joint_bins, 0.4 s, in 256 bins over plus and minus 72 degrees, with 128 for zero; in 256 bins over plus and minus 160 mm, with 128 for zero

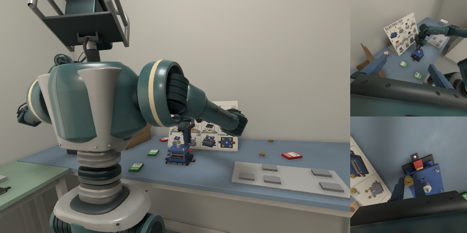R joints 57 31 -62 100 -117 102 157, 456 -132 88, 1 0 -100, -99 16 -1, 23. L joints 35 69 18 133 -65 85 -5, 330 230 428, 48 -67 -56, -85 -51 -12, 110. Torso joints 487. Base. Camera -403 -414 419, 91 36 -20, 35 -93 -8

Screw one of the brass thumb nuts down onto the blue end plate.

128 128 128 128 128 128 128 89 128 128 128 128 128 128 128 255 128 128 128 128
